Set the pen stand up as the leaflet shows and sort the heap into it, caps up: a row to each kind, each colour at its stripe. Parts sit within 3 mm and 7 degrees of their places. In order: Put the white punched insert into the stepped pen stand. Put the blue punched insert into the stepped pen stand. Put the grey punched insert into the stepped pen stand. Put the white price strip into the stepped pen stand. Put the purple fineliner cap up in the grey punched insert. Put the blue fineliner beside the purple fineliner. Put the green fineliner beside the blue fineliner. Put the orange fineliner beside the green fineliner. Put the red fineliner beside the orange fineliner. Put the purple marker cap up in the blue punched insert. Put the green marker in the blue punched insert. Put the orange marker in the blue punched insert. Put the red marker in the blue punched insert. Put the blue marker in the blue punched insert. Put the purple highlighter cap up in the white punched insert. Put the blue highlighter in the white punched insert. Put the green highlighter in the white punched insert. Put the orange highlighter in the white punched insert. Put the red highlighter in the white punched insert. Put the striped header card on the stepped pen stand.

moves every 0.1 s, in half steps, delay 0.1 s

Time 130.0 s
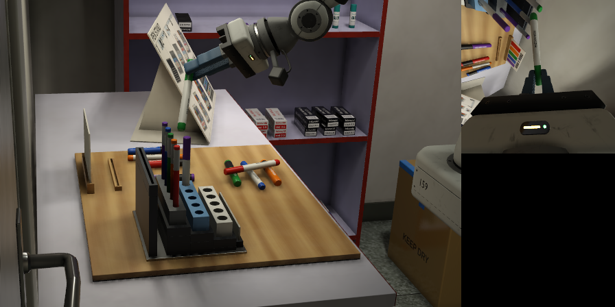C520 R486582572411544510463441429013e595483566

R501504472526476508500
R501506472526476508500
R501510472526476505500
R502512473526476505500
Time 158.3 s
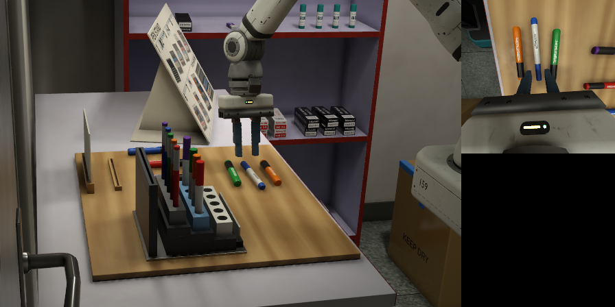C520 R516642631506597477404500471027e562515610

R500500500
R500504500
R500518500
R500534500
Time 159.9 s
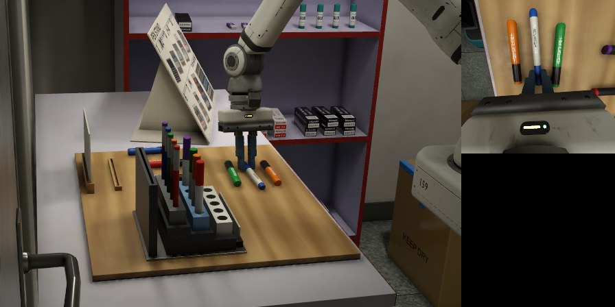C520 R516649631505597478405499470013e560519612

R500458490517488512500
R500462487521482517500
R501464482521478517500
R503464478521478517500
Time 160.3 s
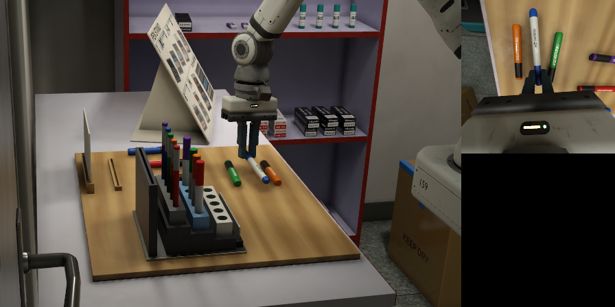C520 R516641628496600492409493458013e565508603

R501464472521478517500
R503464468519478518500
R502464463519476518500
R501464462519476518500
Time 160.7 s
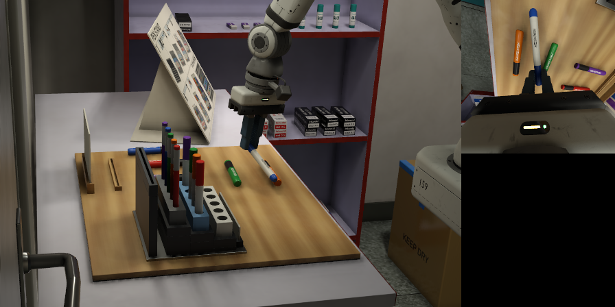C520 R516633621483598506419489442013e572498594

R498466458517476519500
R497468457515474519500
R496468455515474519500
R493466452515474519500
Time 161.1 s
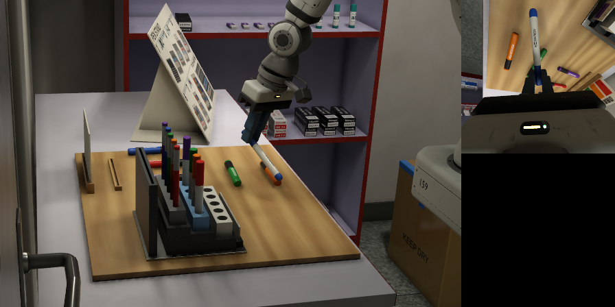C520 R516626611467593513434487426013e579492585

R489468450513474520500
R487470450513476520500
R485470448511474521500
R484470447511474521500
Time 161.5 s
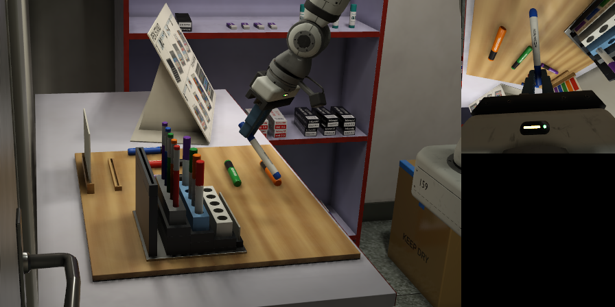C520 R513619601450585515452487413013e585487578

R480470447511474521500
R478472449510474523500
R475474448508474524500
R472474448508474524500
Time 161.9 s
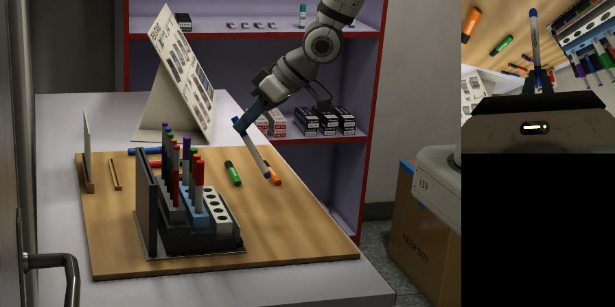C520 R508612589434574510472488405013e588486574

R468474449508476524500
R468476449508476524500
R467478450507476525500
R464478450506476528500
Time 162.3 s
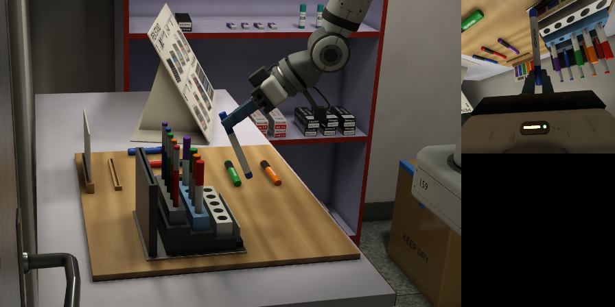C520 R501607578421561502491491401013e585487572

R462480451506476528500
R462482454505478526500
R464486457504478528500
R467488460502478529500
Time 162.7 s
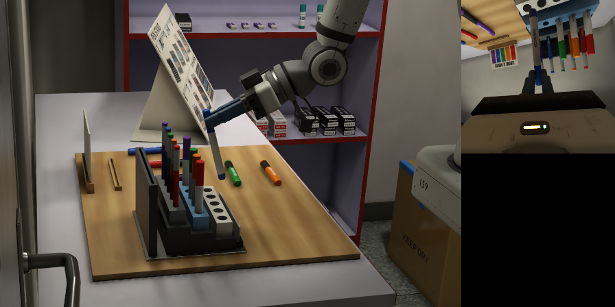C520 R493603567411543489510496401013e577491571

R472494466501482527500
R478498474500484526500
R484506482500488520500
R490510490501492514500
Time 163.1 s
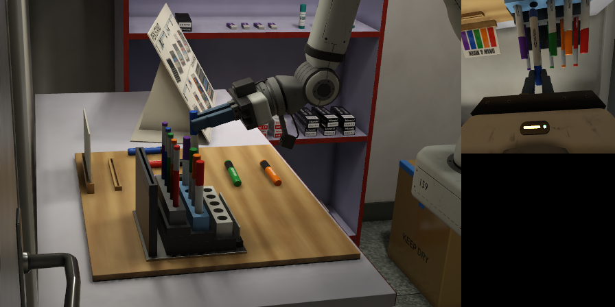C520 R488603562406527479522500402013e567498572

R495506494499496508500
hold
hold
R503506500502500499500
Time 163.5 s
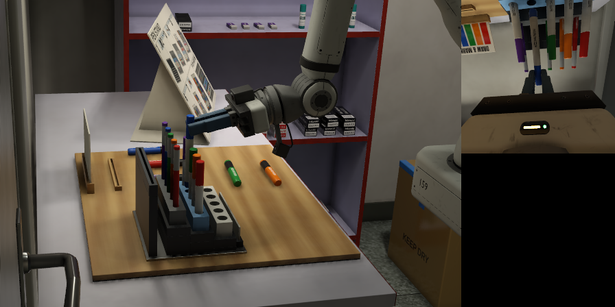C520 R487604561406523477524500403013e564500572

R503514500
R500520500
R498524501
R500532500
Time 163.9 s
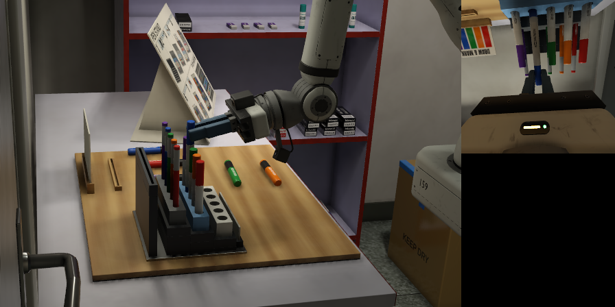C520 R487608561406524477524501403013e560503573

R501540502
R500540500
R500532500500500500510
R502516499501500502506
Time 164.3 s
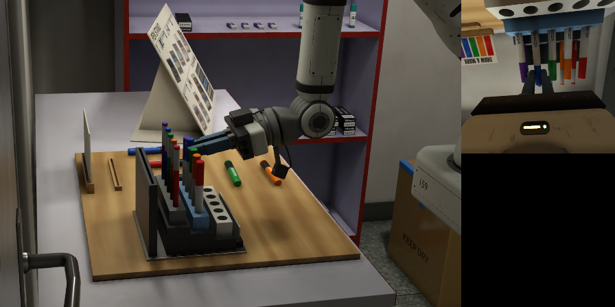C520 R487616561406524477524501403014e553510574

hold
hold
hold
hold
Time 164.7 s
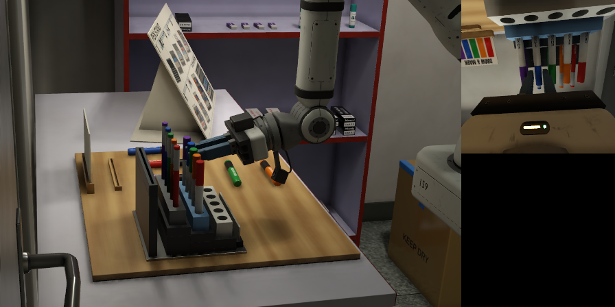C520 R487616561405523477524501403019e552511573

hold
hold
hold
R514494505502498499500
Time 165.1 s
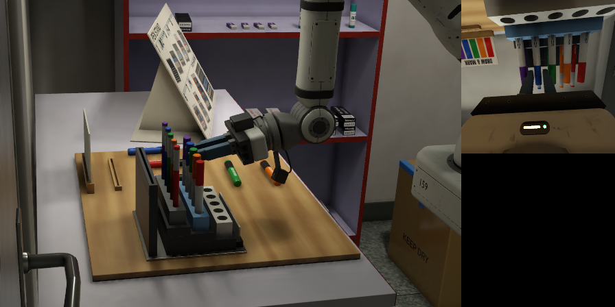C520 R487616561405523477524501403019e552510573

R529488508506494501500
R527490509515486503500
R516494508524478504500
R509498508526474505500
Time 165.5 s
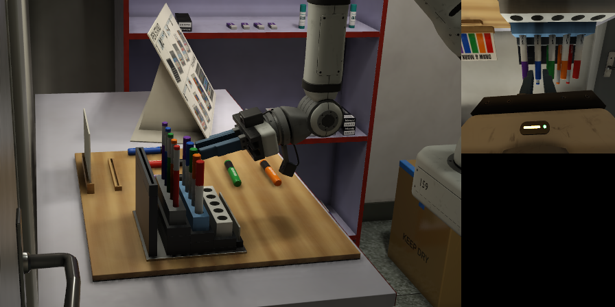C520 R492615562408525470533512406019e555508578

R507500509528474506511
R506500511526474508500
R504502512528474506500
R504504515528476506500
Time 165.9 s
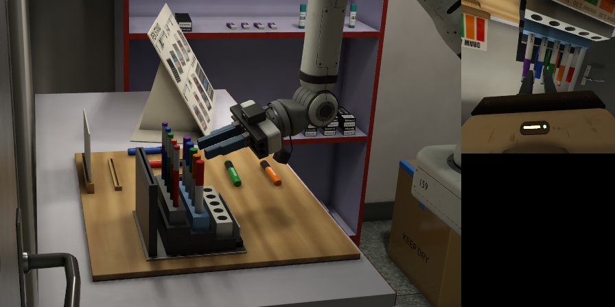C520 R493615564413527460547530417025e557507584

R502504516528476506500
R501504517526474505500
R501506517526474505500
R499508518526474505500
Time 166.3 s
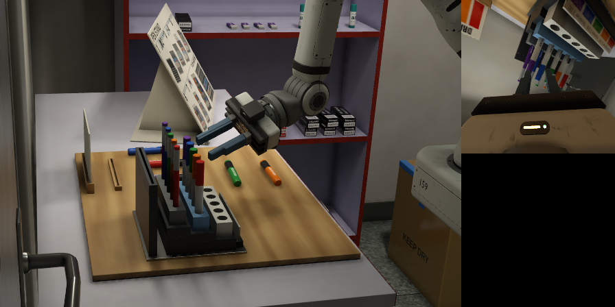C520 R494616568421534449561550439030e561506591

R499508521528476506500
R497508522528476506500
R497508522526474505500
R496508524526474505500
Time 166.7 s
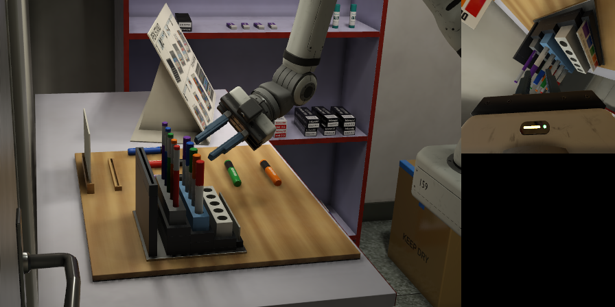C520 R493618573430542442568563463030e563506594

R495510526528476506500
R495512526528476506500
R495512526528474506500
R494512528526474505500
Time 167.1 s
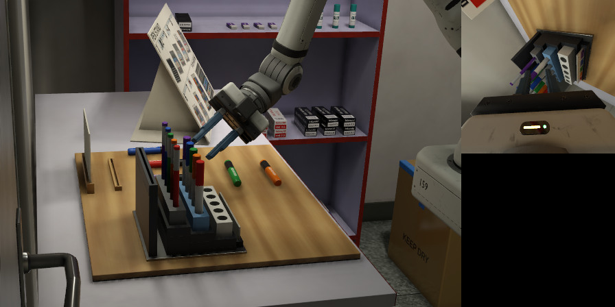C520 R492620579439551440569572491030e563506597

R494512528526476505500
R494514528528476506500
R494514528528476506500
R492514529528476506500
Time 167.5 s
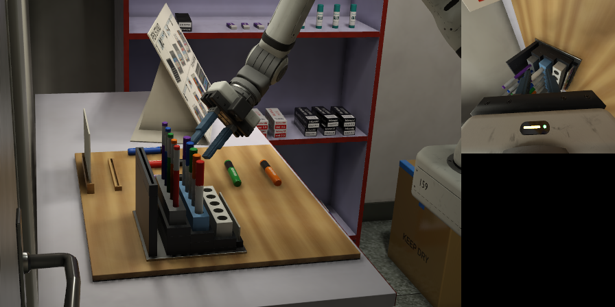C520 R491624585448562441565574519030e563507598

R492514529529474505500
R492514529529474505500
R491514527528476506500
R491514527526476505500
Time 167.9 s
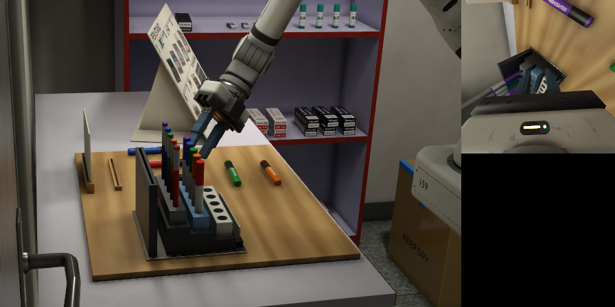C520 R489627591456572446555569546030e562508599

R492516529526476505500
R492516529528474506500
R491516527528474506500
R491514525528476506500
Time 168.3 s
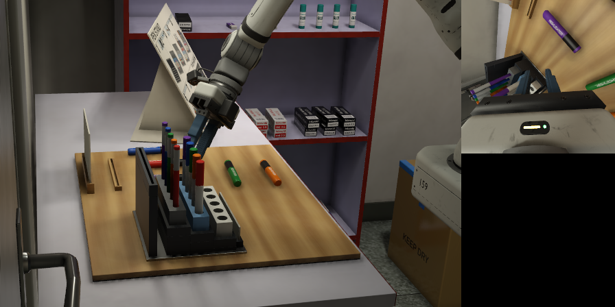C520 R487630598462580454541559569030e560510599

R491514525528476506500
R493516523528476506500
R493516523528476506500
R493516523526474505500
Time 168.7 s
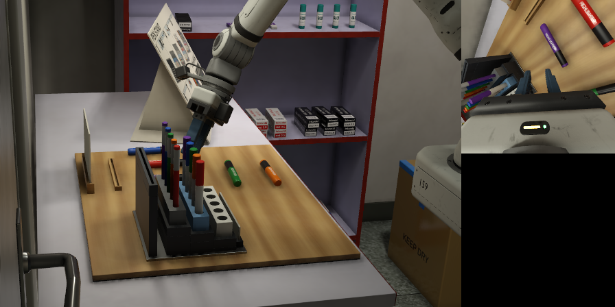C520 R485634603466587465524544586030e559511598

R493514523528474504500
R493514520528476506500
R495514516528476506500
R495516516528476506500
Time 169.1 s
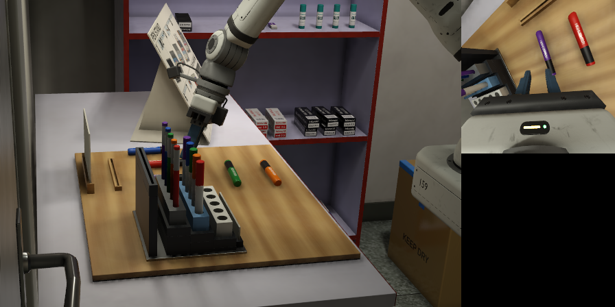C520 R484637607468592478505525597030e557512597

R494514515528476506500
R495514514526476505500
R496512511524480504500
R498514507518484504500
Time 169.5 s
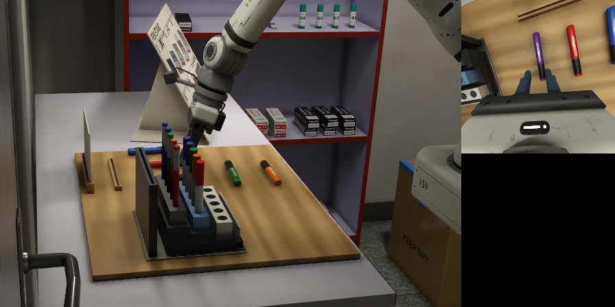C520 R483640610467594489489508599030e556513595

R498512504512488503500
hold
R501502502
hold
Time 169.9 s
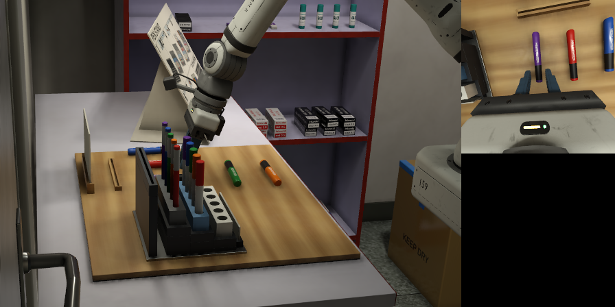C520 R482642611466594494482500598030e555513594

hold
R502518499
R503536500
R500538500
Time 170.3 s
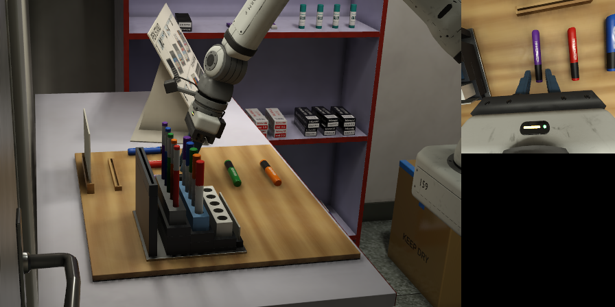C520 R483646611466594494482500598030e553516595

R498528501501500502470
R500514500
R502506499
R500502500
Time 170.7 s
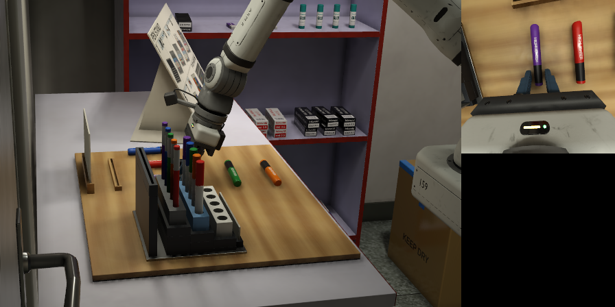C520 R483650611466594494482500598019e551518596

hold
hold
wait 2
R500490500494506499500
R500478497489512499500
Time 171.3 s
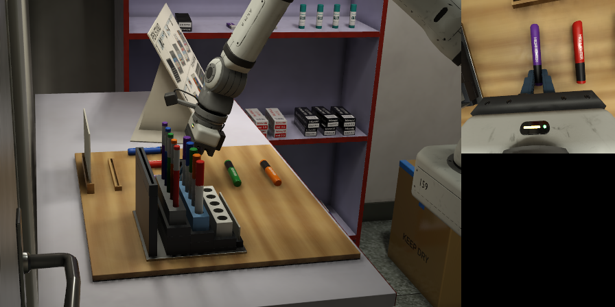C520 R483650611466594494482500598016e552518596

R502474493482518496500
R504476489478522494500
R504480489475524494500
R505480486472526494500
